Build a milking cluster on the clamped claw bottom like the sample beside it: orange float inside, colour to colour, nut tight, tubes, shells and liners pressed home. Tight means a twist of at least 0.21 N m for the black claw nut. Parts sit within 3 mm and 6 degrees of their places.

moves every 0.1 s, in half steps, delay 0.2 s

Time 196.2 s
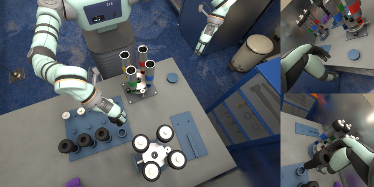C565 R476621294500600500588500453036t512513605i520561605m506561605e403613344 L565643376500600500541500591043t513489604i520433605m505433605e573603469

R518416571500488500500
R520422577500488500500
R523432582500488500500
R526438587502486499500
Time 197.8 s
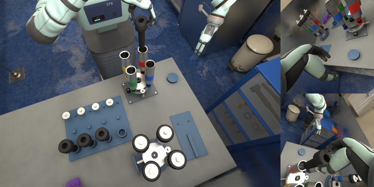C565 R498595363500600499599500483035t513514604i520561605m506560605e415592352 L565643376500600500541500591043t513489604i520433605m505433605e573603469

R497498502
hold
hold
R498500501
R500508500
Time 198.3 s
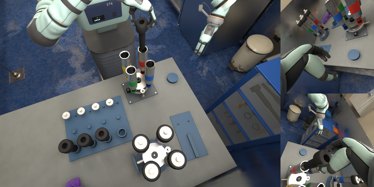C565 R498596364500600499599500484035t513514604i520561605m506560605e415592352 L565643376500600500541500591043t513489604i520433605m505433605e573603469

R499520503
R498534504
R496552500
R496568500
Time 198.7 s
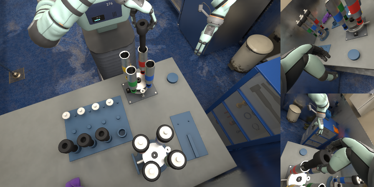C565 R499600364500600499599500484035t513514604i520561605m506560605e415595350 L565643376500600500541500591043t513489604i520433605m505433605e573603469

R498574501
R498572501
R497556502
R497538502e499540494
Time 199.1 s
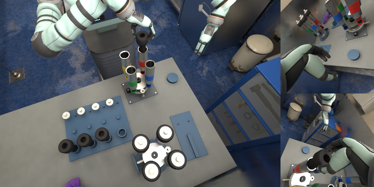C565 R499615363500600499599500484036t513512604i520561605m506560605e413606347 L564643376500600500541500591043t513489604i520433605m505433605e573603469

R497518502
hold
hold
hold
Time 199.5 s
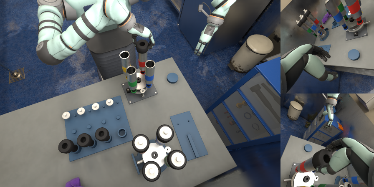C565 R499623364500600499599500483039t513510604i521562605m505561605e413611346 L565643376500600500541500591043t513489604i520433605m505433605e573603469

Rt501521496i498490498m500491497
Rt500508499i499496499m500496499
Rt500501500i500499500m500499500
Rt501500500i500501500m500501500
Rt501500500i500501500
R496494500t500499500i500501500m500501500
R496476500t499497500i500505500m500505500
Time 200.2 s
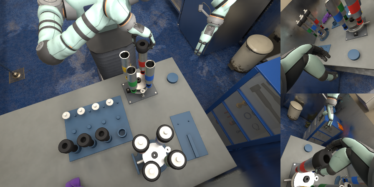C565 R499623364500600500599500483047t514506604i521566605m505565605e413611346 L565643376500600500541500591043t513489604i520433605m505433605e573603469

R494458501t499493500i499512500m500512500
R475464506t499492500i499512500m500514499
R459482509t499497500i499507500m500508500
R462502507m500502500
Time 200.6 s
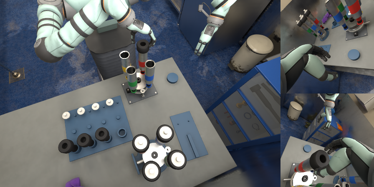C565 R497617364500600499599500484063t513500604i520576605m505576605e411607346 L565643376500600500541500591043t513489604i520433605m505433605e573603469

R476518503t500502500
R489526502
R496534500i500499500
R497534499m500495501
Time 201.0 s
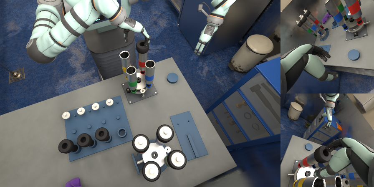C565 R492619365503600499599497483069t513500604i520581605m505582604e406608345 L564642376500600500541500591043t513489604i520433605m505433605e573603469

Ri500496501m501493502
Ri500494501m501491502
Ri500493501m501489503
R502524499t500498500i500495501m500491503
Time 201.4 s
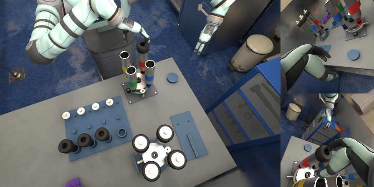C565 R491619365506600498598494483070t513500604i520582605m505584603e405610344 L564643376500600500541500591043t513489604i520433605m505433605e573604469

R500506500
R497484499t500498500m500492503
R494466494504500510500i500498501e511470507
R489454486501502506500i500502500m500498501
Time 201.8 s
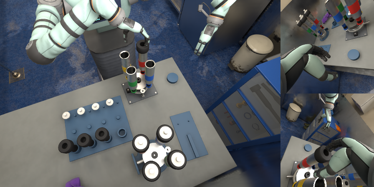C565 R492618364503600499599497484067t512498604i520578605m505578606e406608345 L565643376500600500541500591043t513489604i520433605m505433605e573604469

R479466466499506503500i500503500m500504499
R469484442500508500500m500505499
R461502423500510500500m500504499
R459516410501512502500
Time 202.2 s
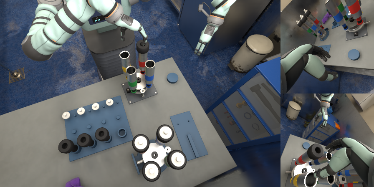C565 R488611357501600500598499480069t512498604i520580606m505579606e403604345 L564642376500600500541500591043t513489604i520433605m505433605e573603469

R459522408500512500500
R460526412498512501500e470538493
R459528415498514501500e474538495
R458530413498514501500
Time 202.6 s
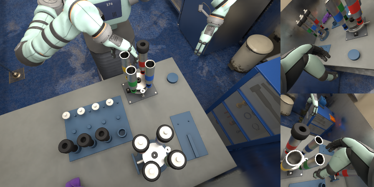C565 R480616336500600500596500471070t512498604i520580606m505580605e394611343 L564643376500600500541500591043t513489604i520433605m505433605e573603469

R459534415500514500500
R461538414499514498500
R461538414497512499500
R460540417498514501500
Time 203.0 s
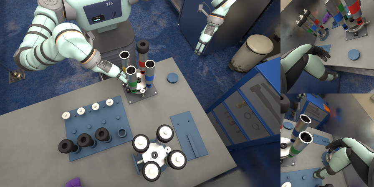C565 R470625314500600500592500460070t512498604i520580606m505580605e389618342 L564643376500600500541500591043t513489604i520433605m505433605e573603469

R462542420498514501500
R462546420498512501500
R463550422499512498500
R465552425499512498500
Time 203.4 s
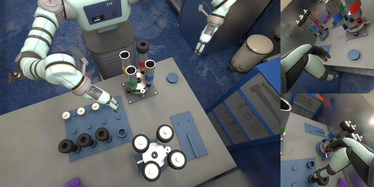C565 R463634298500600500588501453070t512498604i520580606m505580605e387623342 L564643376500600500541500591043t513489604i520433605m505433605e573603469

R468554433498512501500
R472558444498510501500
R483552466497508499500
R493542485
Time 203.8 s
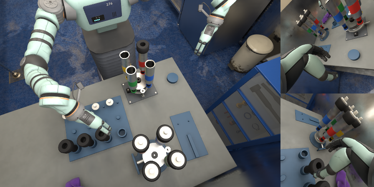C565 R457647282500600501584501445070t512498604i520580606m505580605e388628343 L564643376500600500541500591043t513489604i520433605m505433605e573603469

R496522498
hold
hold
hold
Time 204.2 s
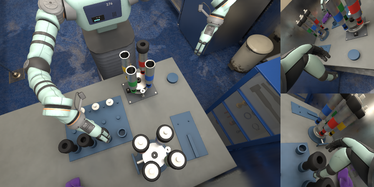C565 R456653280500600500583500444070t512498604i520580606m505580605e388631343 L564643376500600500541500591043t513489604i520433605m505433605e573603469

hold
hold
R499498503
hold
R499496503
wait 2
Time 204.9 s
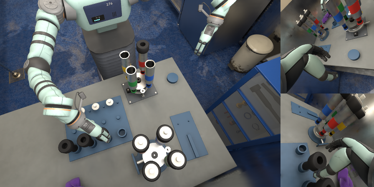C565 R456653280500600500583500444070t512498604i520580606m505580605e388631343 L564643376500600500541500591043t513489604i520433605m505433605e573603469

hold
R497514502t500506500i500496500m500495500
R495530503500502500500
R495532503t500506500m500495500
R497526502t500506500i500496500m500495500
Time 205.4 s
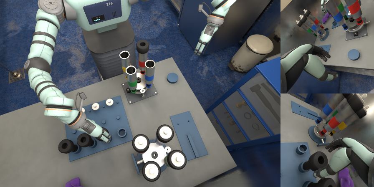C565 R456658280500600500582500443061t513503604i520577606m505576605e388633343 L564643376500600500541500591043t513489604i520433605m505433605e573603469

R497514502t500506500m500495500
Rt500505500i500496500m500495500
Rt500505500i500496500m500495500
Rt500505500i500496500m500495500
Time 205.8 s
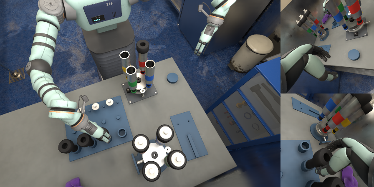C565 R456661280500600500582500443052t513508604i520573606m505571606e387636344 L564643376500600500541500591043t513489604i520433605m505433605e573603469

Rt500499500i500496500m500499500
Rt500500501i500501500
Rt501511499i499497500m500495499
Rt501523496i499492499m500490497
Rt502528493i499486498m500486496
R499494503t501525494m500486496
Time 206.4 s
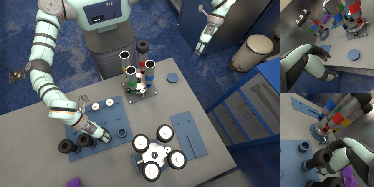C565 R456661280500600500582500443046t513511605i520571606m505569605e387636344 L564643376500600500541500591043t513489604i520433605m505433605e573603469

R499478503t502526493i499485498m500484496
R498456504
R500436507502498499500
R507424515
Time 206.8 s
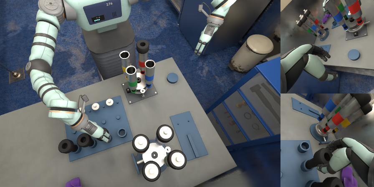C565 R456658280500600500582500443039t513515604i520567605m506566605e387633343 L564643376500600500541500591043t513489604i520433605m505433605e573603469

R521416530500496500500
R533412545500494500500
R539414556500492500500
R543418558500492500500
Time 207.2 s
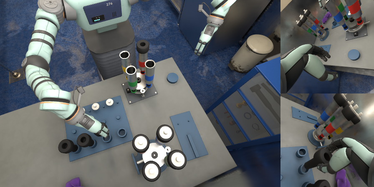C565 R459642285500600500584500445036t513516604i520566605m506564605e390624342 L564643376500600500541500591043t513489604i520433605m505433605e573603469

R544422560500492500500
R545424561500492500500
R547426565500492500500
R548428567501492497500
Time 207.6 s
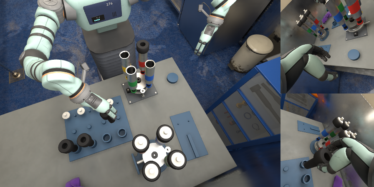C565 R470622299499600500587500451036t513516604i520566605m506564605e396615343 L565643376500600500541500591043t513489604i520433605m505433605e573603469

R548430567501492497500
R548432567500492500500
R549434568500492500500
R550436570500492500500
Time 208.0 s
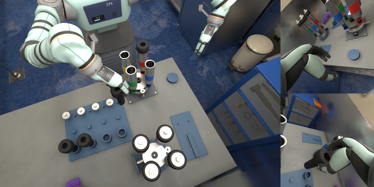C565 R480609312500600500590500456036t513517604i520566605m506564605e404605345 L565643376500600500541500591043t513489604i520433605m505433605e573603469

R551440572502492499500
R553444573502492499500
R554450575499492498500
R553462573499494498500
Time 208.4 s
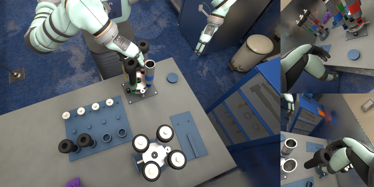C565 R492596327500600500592501461036t513517604i520566605m506564605e415594351 L565643376500600500541500591043t513489604i520433605m505433605e573603469

R543484562499496498500
R532504548500496500500
R518520529502496499500
R507528515
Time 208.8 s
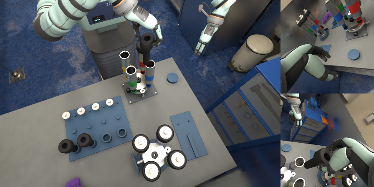C565 R504591342500600500594500465036t513517604i520566605m506564605e423590356 L565643376500600500541500591043t513489604i520433605m505433605e573603469

R499520506
R497504502
hold
hold
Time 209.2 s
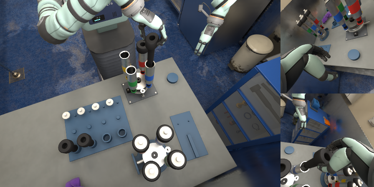C565 R506596344500600500594500466036t513517604i520566605m506564605e422593354 L564643376500600500541500591043t513489604i520433605m505433605e573603469

R494502501499500498500
R492510503496500498500
R494522501
R496536500
